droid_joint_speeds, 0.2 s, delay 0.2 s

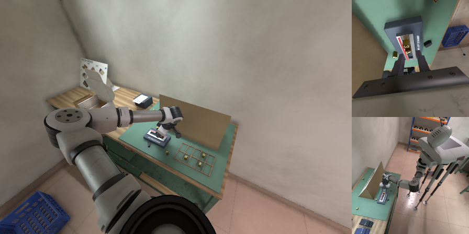R joints -47 104 107 119 109 85 49, 723 15 915, 29 38 -88, -83 56 -3, 32. Torso joints 682. Base. Head -9 43. Camera 252 -13 1480, 72 -11 -68, -15 -99 0

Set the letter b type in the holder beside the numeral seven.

[-0.31, -0.28, -0.28, 0.10, -0.37, 0.00, -0.66, 0.71, 0.001, 0.000, 0.000, 0.00, 0.00, 0.00]
